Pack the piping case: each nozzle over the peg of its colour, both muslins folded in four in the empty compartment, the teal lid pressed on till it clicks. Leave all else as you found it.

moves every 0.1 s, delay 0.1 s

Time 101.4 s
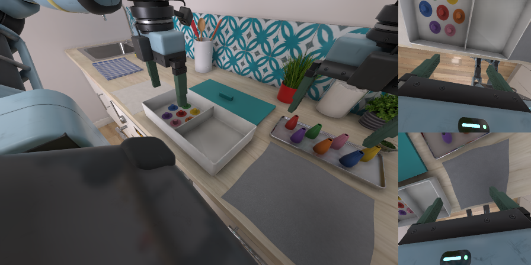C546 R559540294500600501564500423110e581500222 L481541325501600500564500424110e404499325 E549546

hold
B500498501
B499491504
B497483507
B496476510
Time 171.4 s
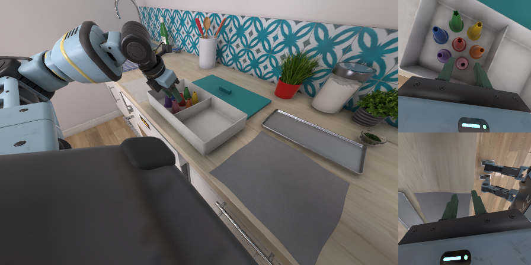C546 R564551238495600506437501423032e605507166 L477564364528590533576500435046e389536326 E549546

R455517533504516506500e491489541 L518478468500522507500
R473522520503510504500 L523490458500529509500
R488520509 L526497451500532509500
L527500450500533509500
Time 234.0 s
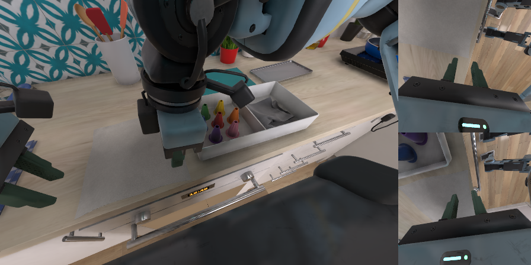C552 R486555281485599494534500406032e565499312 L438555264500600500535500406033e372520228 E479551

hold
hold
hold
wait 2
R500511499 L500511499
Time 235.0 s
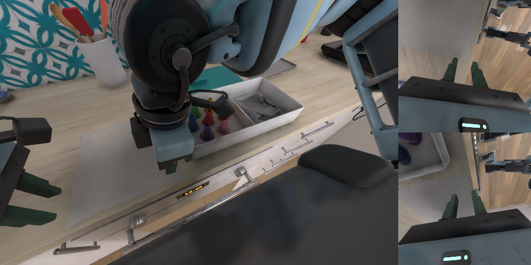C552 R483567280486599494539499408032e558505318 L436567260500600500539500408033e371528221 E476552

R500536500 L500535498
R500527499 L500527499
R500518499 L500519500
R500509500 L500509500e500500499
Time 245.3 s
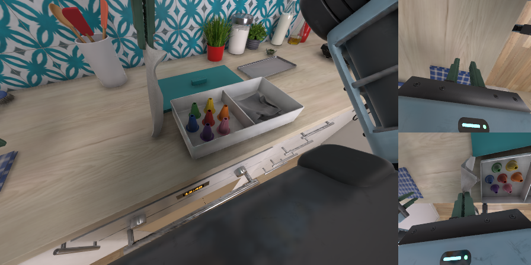C552 R475520323478597489587524544003e554503317 L408550279500600500539500408024e371517215 E476552

R530462507498501505500e522487495
R542476509499502503500e533494499
R549489509499502502500e541503502
R551496510499502502500e543508502
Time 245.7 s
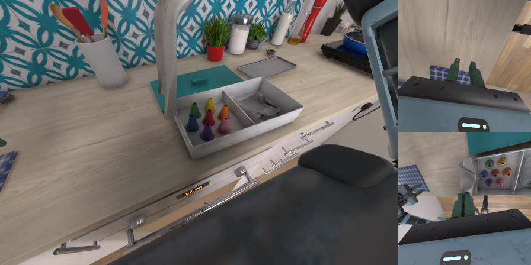C552 R490505326472595487585531541003e562497314 L408550279500600500539500408024e371517215 E476552

R551499510499501502500e543510500
R551499510499501501500e540510498
R550499510499502501500e537510496
R550499509498502502500e536511494
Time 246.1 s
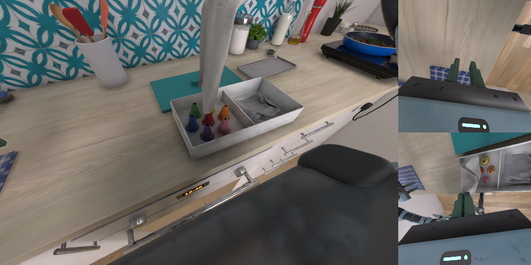C552 R515504330468594486586535538003e585503314 L408550279500600500539500408024e371517215 E476552

R548498509e534508491
R545498509499501501500e532502487
R538499507499502501500e529498485
R532499506e524497485
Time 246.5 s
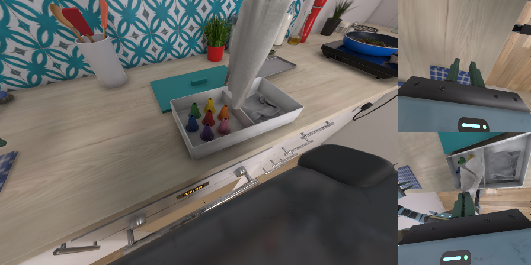C552 R533504334465593485585538536003e597505310 L408550279500600500539500408024e371517215 E476552

R525499505500501501500e517496488
R519499504e513497490
R510499502
hold
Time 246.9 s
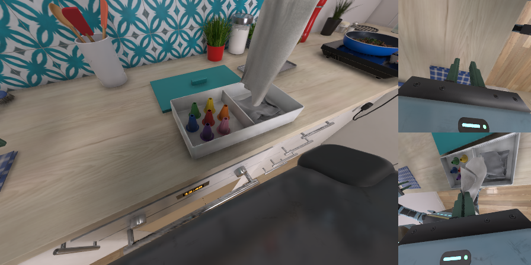C552 R543503335464592485585539535003e605503305 L408550279500600500539500408024e371517215 E476552

hold
hold
hold
hold
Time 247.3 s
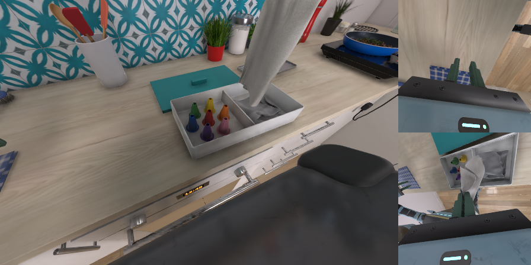C552 R543503335464592485585539535003e605503304 L408550279500600500539500408024e371517215 E476552

hold
hold
hold
hold
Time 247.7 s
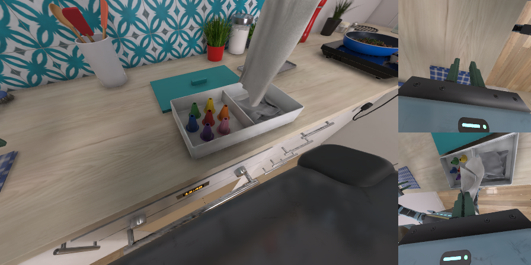C552 R543503335464592485585539535003e605503304 L408550279500600500539500408024e371517215 E476552

hold
hold
hold
hold
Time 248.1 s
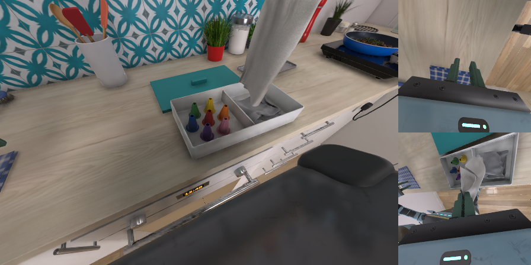C552 R543503335464592485585539535003e605503304 L408550279500600500539500408024e371517215 E476552

hold
hold
R505501500500490500500e501491494
R509504500500481500500e502485490
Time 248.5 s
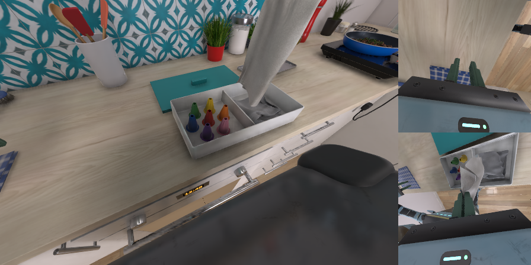C552 R543503335464592485585539537003e605503304 L408550279500600500539500408024e371517215 E476552

R508513499500482500500
R502524498500488500500
R491530495499494500500e505522509
R484530493500499500500e503523510
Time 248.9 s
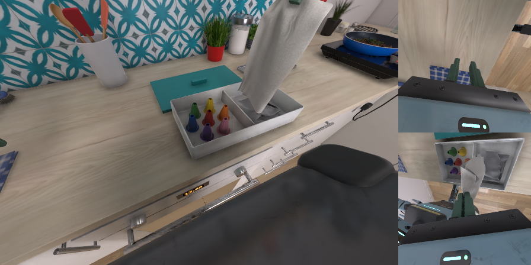C552 R545511335469592477574539555003e607502303 L408550279500600500539500408024e371517215 E476552

R499530501501504499500e510521503
R521527511501507499500
R534526516501509499500
R536526518501509498500
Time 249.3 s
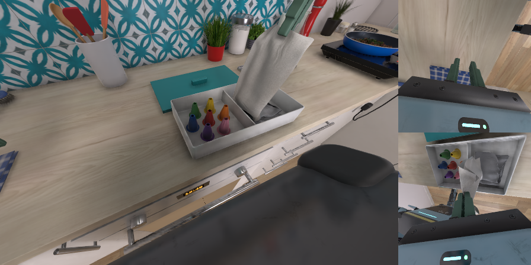C552 R550525337469593481579537549003e614514303 L408550279500600500539500408024e371517215 E476552

R534527517502508497500
R532528516502507497500
R532530516502506497500
R530531515501505497500
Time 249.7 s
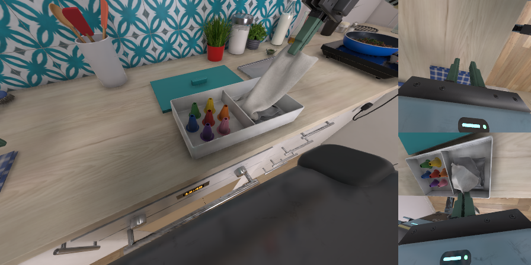C552 R565538344471595486585532541003e622522298 L408550279500600500539500408024e371517215 E476552

R525527512501504497500
R518520509501503498500
R510510505501502499500
hold
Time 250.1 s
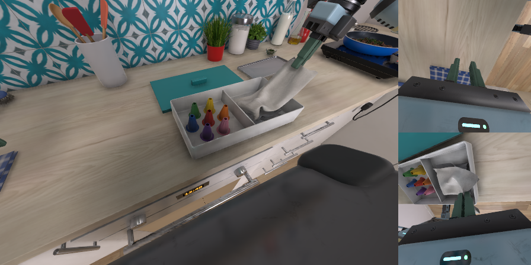C552 R573547348473595488588530537003e625526296 L408550279500600500539500408024e371517215 E476552

hold
hold
hold
hold
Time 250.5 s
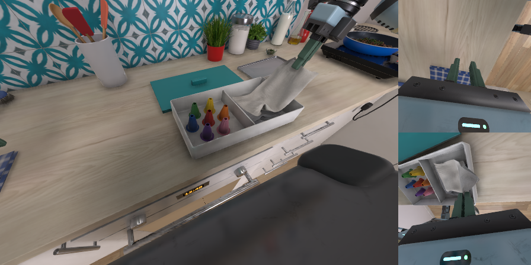C552 R573547348473596489588529537003e625526296 L408550279500600500539500408024e371517215 E476552

hold
hold
hold
R498511499503500494500e501497498
R494521498505500488500e499499501
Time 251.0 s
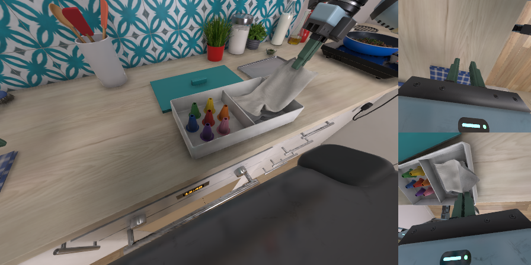C552 R573547348474596489589528537003e625526296 L408550279500600500539500408024e371517215 E476552

R482519495506500486500e493497507
R470514492506500487500e486491513
R467514491505500489500
R470519491504500491500
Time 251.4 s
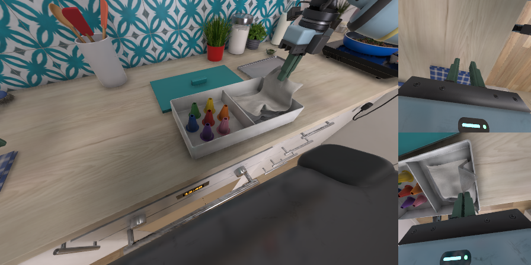C552 R564555346494600498592506539003e623524298 L408550279500600500539500408024e371517215 E476552

R475525492503500492500
R478527493503500492500
R480526494504500490500
R482524494506500487500
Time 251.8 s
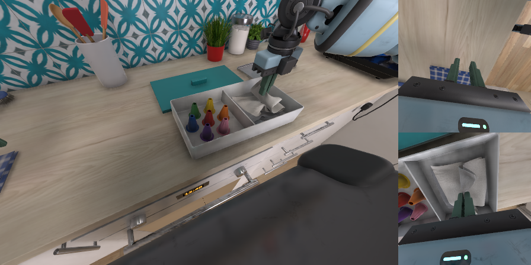C552 R553566343508600503592492538003e616523304 L408550279500600500539500408024e371517215 E476552

R487518495507500483500
R492511496508500482500e471490516
R496505498506500488500
hold
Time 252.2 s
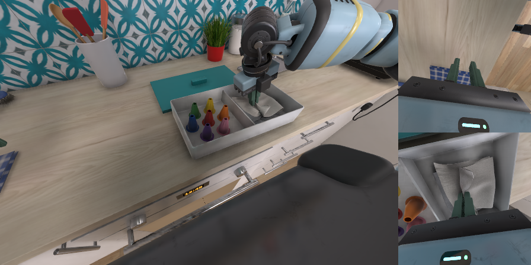C552 R548573341531594513587466536003e605520311 L408550279500600500539500408024e371517215 E476552

hold
hold
hold
R500500500500500500519
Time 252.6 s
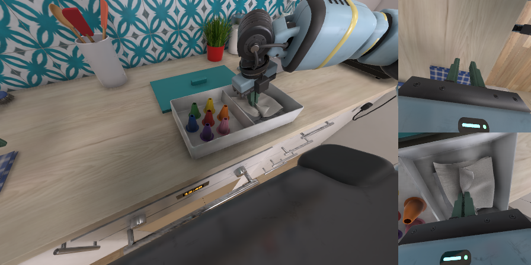C552 R547573341532594514586465536003e603520312 L408550279500600500539500408024e371517215 E476552

R500500500
hold
hold
R498498499
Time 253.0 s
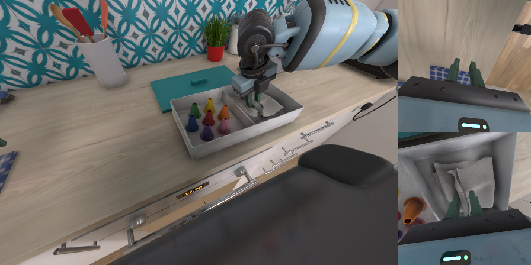C552 R548573341532594514586465536022e603520312 L408550279500600500539500408024e371517215 E476552

R492491496
R487481494
R487468495
R490457493499500501500
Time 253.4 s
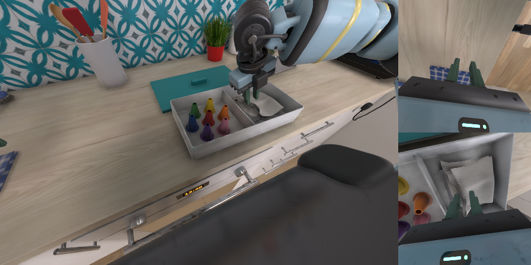C552 R543564339532594514586465536022e600516313 L408550279500600500539500408024e371517215 E476552

R491452484497500506500e500480493
R490452475494500512500e507481489
R488454468493500516500
R487459466492500517500
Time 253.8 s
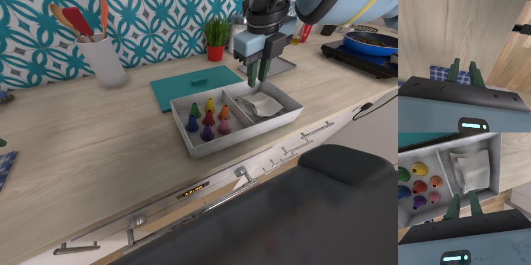C552 R539546331520598509590478538022e600510311 L408550279500600500539500408024e371517215 E476552

R489468471493500515500
R492478479495500511500
R496490489
R498497497
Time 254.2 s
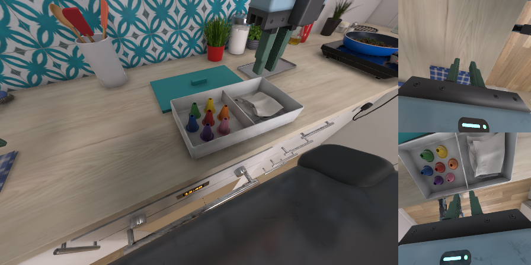C552 R535533320500600501592500539022e604507307 L408550279500600500539500408024e371517215 E476552

hold
hold
hold
hold
R495504510500500501540
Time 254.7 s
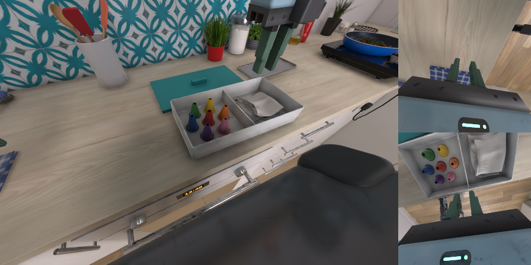C552 R534533320500600500592500539022e604507307 L408550279500600500539500408024e371517215 E476552

R489507521501500501540e491500505
R481511532502500501540e483499509
R476513541504499501540e478501512
R473516547504499502536e474503514
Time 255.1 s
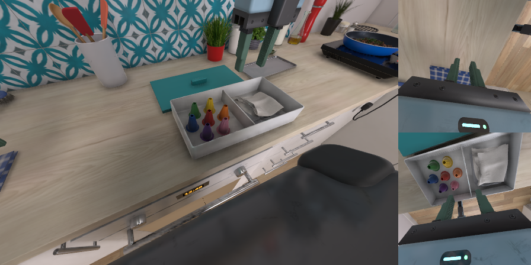C552 R527537333499600503592500539065e597507311 L408550279500600500539500408024e371517215 E476552

R471517550504499502500e471506515
R470517552504499502500e468505514
R470516551505499502500
R472515549505500502500
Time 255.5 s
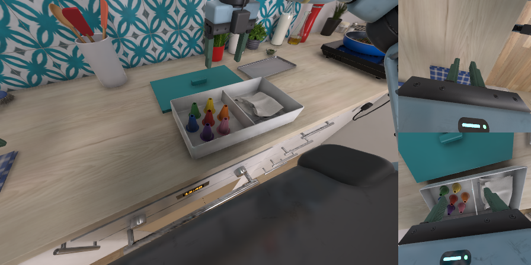C552 R516544352497600508591500540086e587508316 L408550279500600500539500408024e371517215 E476552

R474515545504500502500
R479512536504499502500
R485508526
R493504513
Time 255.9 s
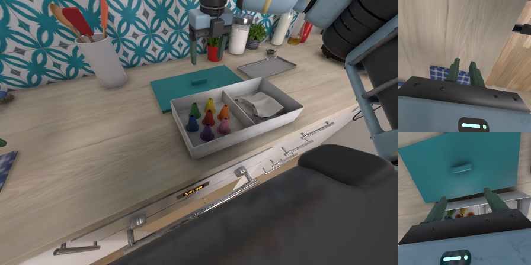C552 R506550371494599513591500541086e570512320 L408550279500600500539500408024e371517215 E476552

R498501504
hold
R500500500
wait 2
R497510506
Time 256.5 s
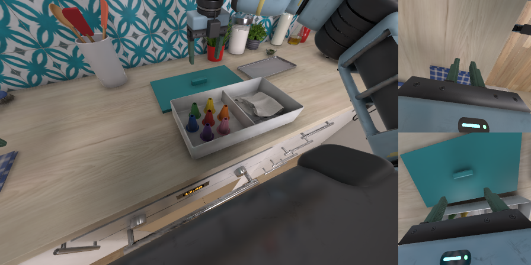C552 R505550372494599513591500541086e569512321 L408550279500600500539500408024e371517215 E476552

R494522513
R492533518
R491538520
R493538515
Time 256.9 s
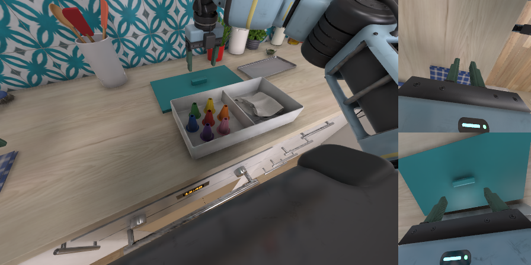C552 R503561378494599513591500541086e566517322 L408550279500600500539500408024e371517215 E476552

R496535508501501501500e497512503
R499531504e501511503
R501525501
R500515500
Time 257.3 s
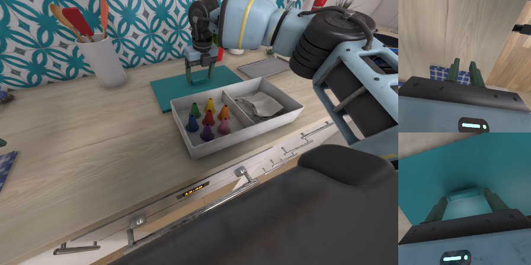C552 R501576381494599514591500540086e563523324 L408550279500600500539500408024e371517215 E476552

hold
hold
hold
R500500499500500500472
hold
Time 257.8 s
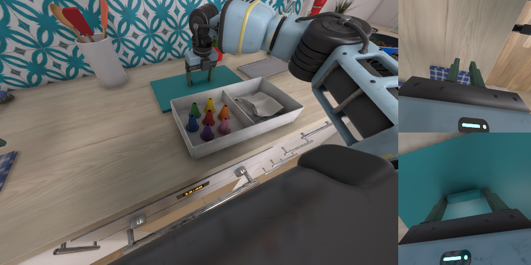C552 R501578381494599514592500540086e563525324 L408550279500600500539500408024e371517215 E476552

hold
hold
hold
hold
R500494501
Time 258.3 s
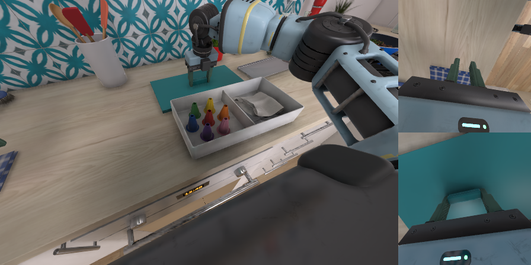C552 R501578381494599514592500540069e564525324 L408550279500600500539500408024e371517215 E476552

R500483501
R500469500
R500458499
R503454494
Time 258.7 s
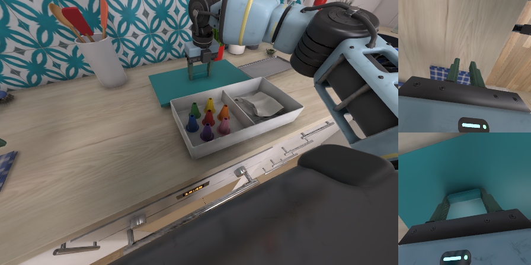C552 R502569381494599514592500540069e563522323 L408550279500600500539500408024e371517215 E476552

R508458485
R515470475500500499500
R521485464499500499500
R525495456e545495493
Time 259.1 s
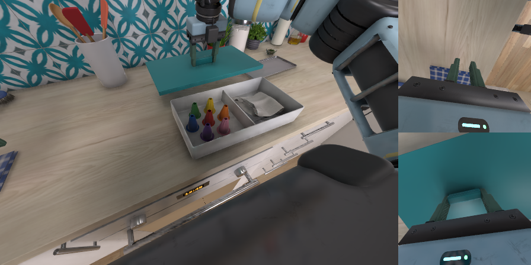C552 R506553373495599514592499540069e568514321 L408550279500600500539500408024e371517215 E476552

R527499452499501500500e546495490
R528500451e544498488
R528500450499501499500e540500487
R527501451e535502487
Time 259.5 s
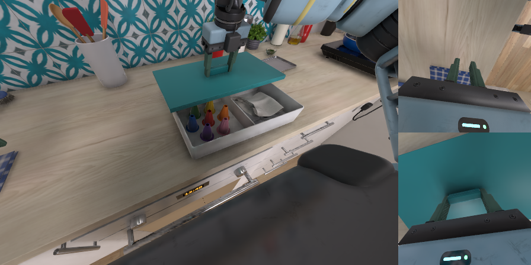C552 R517553352495599514592499539069e588513317 L408550279500600500539500408024e371517215 E476552

R526502454498500499500e533503486
R522507461
R514515475
R506517489
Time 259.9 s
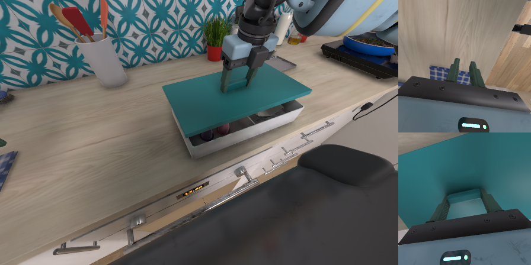C552 R527554334496599513592499539069e602514311 L408550279500600500539500408024e371517215 E476552

R501511497
hold
hold
hold
hold
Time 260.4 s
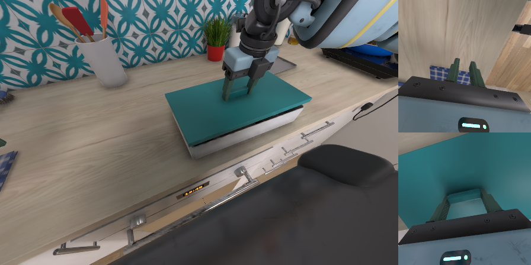C552 R528558332496599512592499539069e604516311 L408550279500600500539500408024e371517215 E476552

R500506500
R501511500
R503509499
R504504498
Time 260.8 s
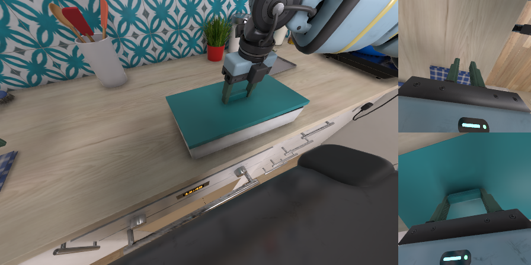C552 R528562332496599512592499539069e605517311 L408550279500600500539500408024e371517215 E476552

R505503497
R505504497500500500500
R503507499501500501500
R500507500
